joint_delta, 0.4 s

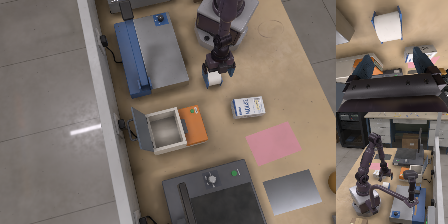R joints -2 24 15 144 -44 -2 16, 263 100 918, 20 19 -96, -68 73 0, 94. Camera 747 158 1879, -25 -15 -96, -50 86 -1

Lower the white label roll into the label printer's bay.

R467524454503502461486500
